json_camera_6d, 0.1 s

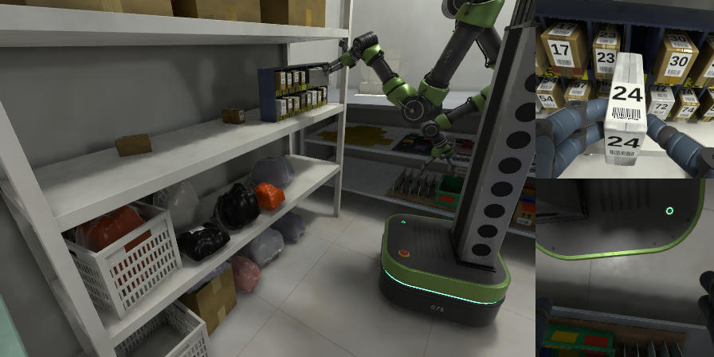R 860 -26 1362, 6 91 41, -91 -12 39, 126, tips 0 -75 146, 12 74 147, -12 74 147. L 287 -506 1277, -65 23 73, 64 -35 68, 27, tips 0 23 145, 12 -22 146, -12 -22 146. Base. Camera 1114, -6 -91 -41
{"right": {"position": [0.860, -0.026, 1.362], "rotation": [-0.406, 0.400, -0.822, -0.912, -0.121, 0.392], "gripper": 0.126, "thumb": [0.000, -0.075, 0.146], "index": [0.012, 0.074, 0.147], "middle": [-0.012, 0.074, 0.147]}, "left": {"position": [0.287, -0.506, 1.277], "rotation": [-0.414, -0.907, -0.079, 0.640, -0.352, 0.683], "gripper": 0.027, "thumb": [0.000, 0.023, 0.145], "index": [0.012, -0.022, 0.146], "middle": [-0.012, -0.022, 0.146]}, "base": [0.000, 0.000, 0.000]}

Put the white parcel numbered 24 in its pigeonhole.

{"right": {"position": [0.860, -0.026, 1.362], "rotation": [-0.406, 0.399, -0.822, -0.912, -0.121, 0.392], "gripper": 0.126, "thumb": [0.000, -0.075, 0.146], "index": [0.012, 0.074, 0.147], "middle": [-0.012, 0.074, 0.147]}, "left": {"position": [0.289, -0.527, 1.302], "rotation": [-0.414, -0.906, -0.087, 0.626, -0.352, 0.695], "gripper": 0.012, "thumb": [0.000, 0.014, 0.143], "index": [0.012, -0.014, 0.144], "middle": [-0.012, -0.014, 0.144]}, "base": [0.000, 0.000, 0.000]}
